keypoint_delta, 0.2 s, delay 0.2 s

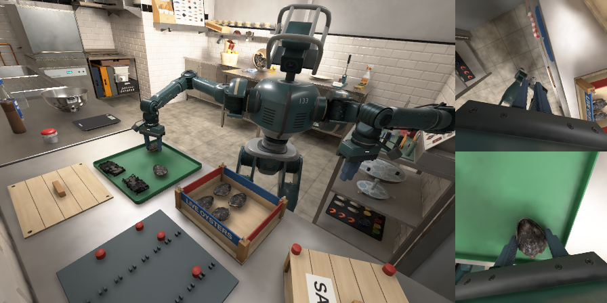R -323 524 876, 0 100 -1, -95 0 31, 55. L 417 377 530, 0 100 -1, -96 -1 -27, 14. Base. Camera 543, 4 51 86, 100 -8 0

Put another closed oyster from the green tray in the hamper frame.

R500491500493500502506500498 L500500500 B500500500
